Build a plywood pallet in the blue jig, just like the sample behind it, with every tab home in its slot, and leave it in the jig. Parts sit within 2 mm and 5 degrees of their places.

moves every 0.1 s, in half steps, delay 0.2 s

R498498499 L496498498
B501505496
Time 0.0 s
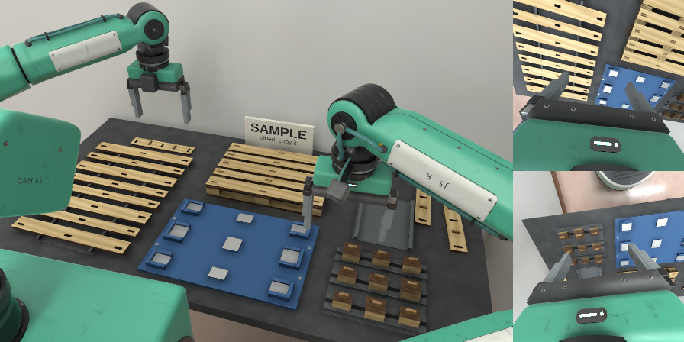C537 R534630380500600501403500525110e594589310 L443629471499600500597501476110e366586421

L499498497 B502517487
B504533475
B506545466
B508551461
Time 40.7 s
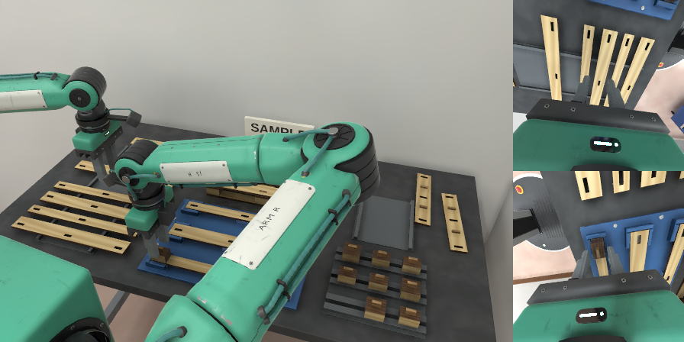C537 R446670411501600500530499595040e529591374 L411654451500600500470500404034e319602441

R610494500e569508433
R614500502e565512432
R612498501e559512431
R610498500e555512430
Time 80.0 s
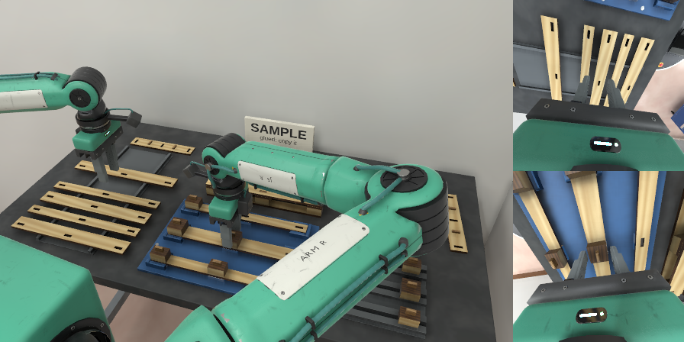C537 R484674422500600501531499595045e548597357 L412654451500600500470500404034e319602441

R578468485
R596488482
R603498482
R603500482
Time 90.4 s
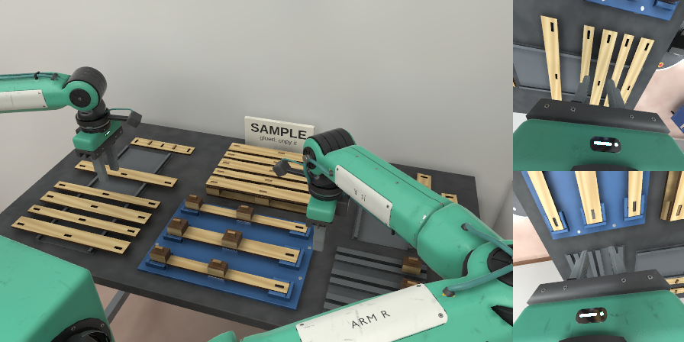C537 R532663405501600502530498595039e566597317 L412654451500600500470500404034e319602441

R574500431
R574498431
R577498430
R573504435
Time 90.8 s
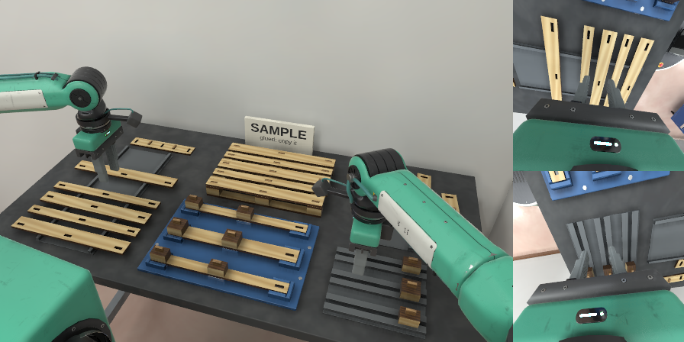C537 R549663390501600501530498595039e568600298 L412654451500600500470500404034e319602441

R566514441
R549526455
R525534476
R508528490
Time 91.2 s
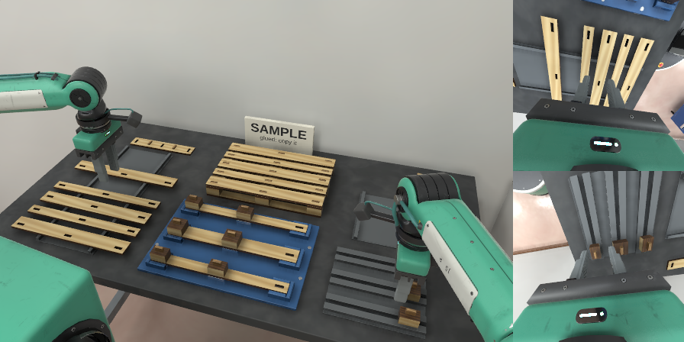C537 R565664376501600501530499595039e567605281 L412654451500600500470500404034e319602441

R501512498
R498500499
hold
hold
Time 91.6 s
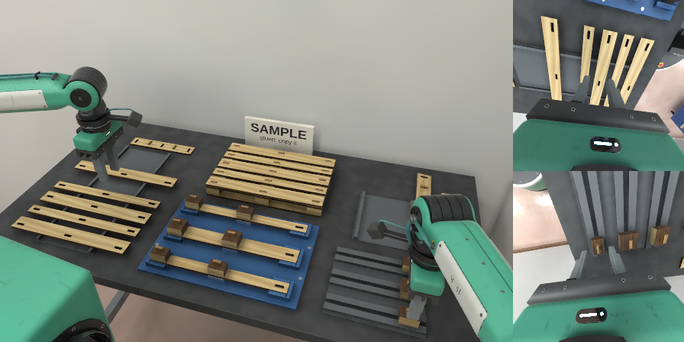C537 R569670372501600501530499595039e567607279 L412654451500600500470500404034e319602441

hold
hold
hold
R496498500
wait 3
R498526499
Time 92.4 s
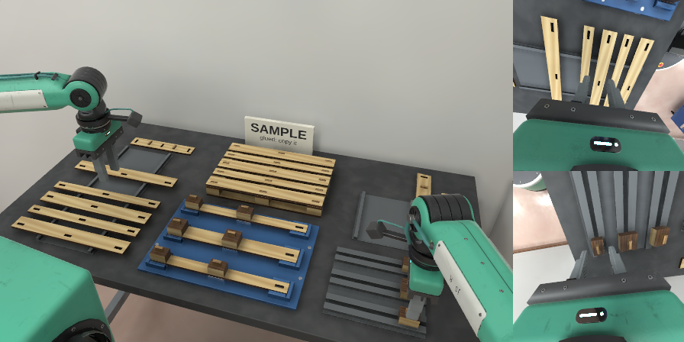C537 R569670373501600501530499595039e567607279 L412654451500600500470500404034e319602441

R497550501
R498542499e501496513
R498518499500502500500e501494507
R498502499
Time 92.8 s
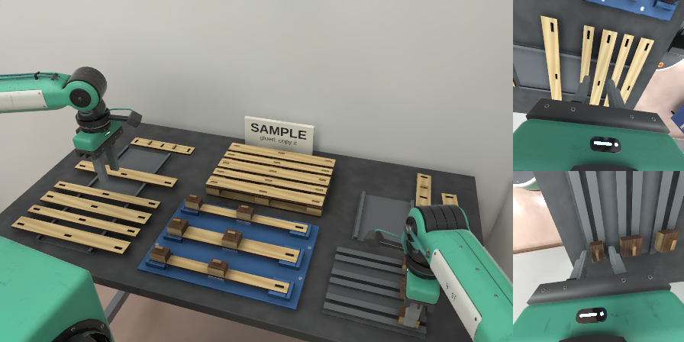C537 R569677373501600501530499595039e567608280 L412654451500600500470500404034e319602441

R497500497
hold
R498498499500500500461
hold
